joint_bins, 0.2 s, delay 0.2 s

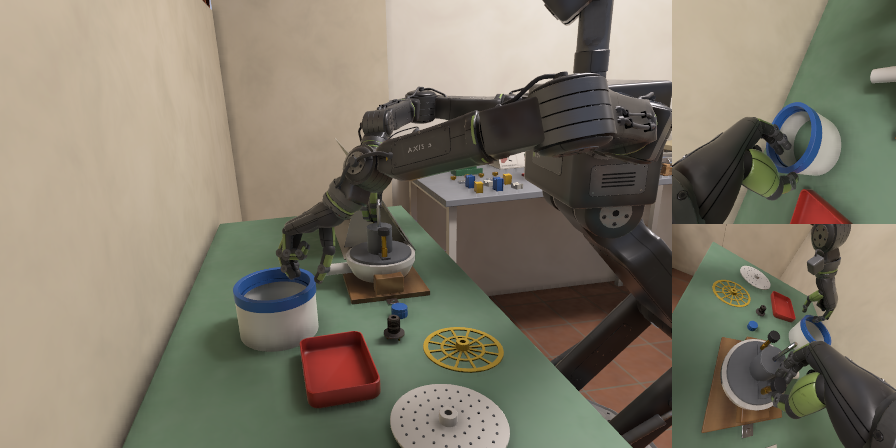R joints 96 27 -95 93 98 -49 -5, 494 22 148, 0 1 -100, 34 94 1, 18, tips 16 29 124, 23 64 126, 6 62 125, -10 40 65, -21 39 59. L joints 108 49 -121 87 75 -37 22, 626 293 127, 16 19 -97, -91 40 -7, 34, tips 15 -22 124, 24 -71 125, 7 -72 125, -10 -40 66, -21 -39 60. Torso joints 393. Base. Camera 519 1033 457, 6 -95 -31, -100 -4 -7

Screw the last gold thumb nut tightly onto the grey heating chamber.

139 127 115 145 83 127 217 4 128 128 128 127 127 128 127 127 127 128 128 126 129 128 126 128 128 128 128 128 128 128 90 128 128 128 128 128 128 128 128 128 128 128 128 128 128 128 128 128 128 128
